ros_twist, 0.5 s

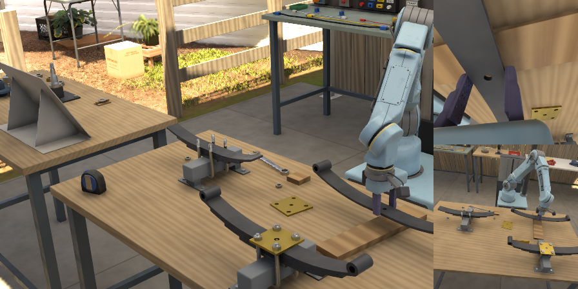R 486 253 64, 2 0 -100, 99 -10 2, 44. Camera 1645 1115 824, -57 -73 -37, -77 64 -7

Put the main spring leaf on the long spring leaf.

twist: {linear: {x: 0.002, y: -0.005, z: 0.081}, angular: {x: 0.00, y: 0.01, z: 0.00}}
gripper: {position: 0.034}
